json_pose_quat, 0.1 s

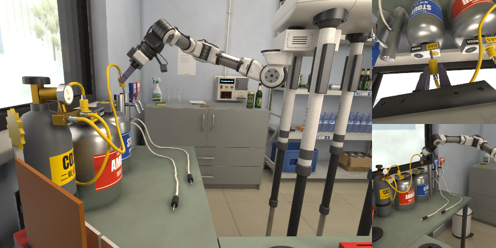R 826 281 374, 66 10 -75, -29 95 -12, 20. Base. Camera 465 1021 390, 16 -96 -22, -99 -17 3
{"arm": {"position": [0.826, 0.281, 0.374], "rotation": [0.355, -0.158, 0.921, -0.007], "gripper": 0.020}, "base": [0.000, 0.000, 0.000]}

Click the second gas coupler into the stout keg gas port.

{"arm": {"position": [0.858, 0.284, 0.373], "rotation": [0.406, -0.088, 0.909, 0.022], "gripper": 0.000}}
